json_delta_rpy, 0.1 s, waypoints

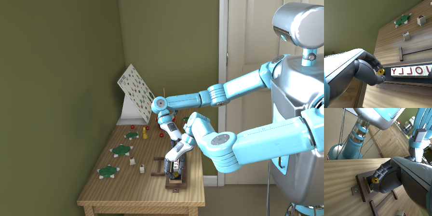R 510 -192 51, 0 0 -100, -57 82 0, 21, tips 15 28 125, 24 64 126, 7 65 126. L 508 -31 52, 0 0 -100, -82 -57 0, 21, tips 15 -29 125, 24 -65 125, 7 -64 125. Base. Camera 434 915 729, 11 -92 -38, -99 -9 -7

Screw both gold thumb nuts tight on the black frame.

{"right": {"position": {"x": 0.0, "y": 0.0, "z": -1.0}, "rotation": {"roll": 0.1, "pitch": 0.2, "yaw": 0.2}, "grip": 0.05, "thumb": {"thumb_x": 0.5, "thumb_y": 8.4, "thumb_z": -2.1}, "index": {"index_x": -0.5, "index_y": -4.0, "index_z": -1.5}, "middle": {"middle_x": -0.5, "middle_y": -3.9, "middle_z": -1.6}}, "left": {"position": {"x": 0.9, "y": -0.2, "z": 0.3}, "grip": 0.18, "thumb": {"thumb_x": 0.5, "thumb_y": -3.8, "thumb_z": -1.0}, "index": {"index_x": 0.0, "index_y": 1.6, "index_z": -0.5}, "middle": {"middle_x": 0.0, "middle_y": 1.6, "middle_z": -0.5}}, "base": {"forward": 0.1, "left": -0.7, "turn_left": 0.0}}
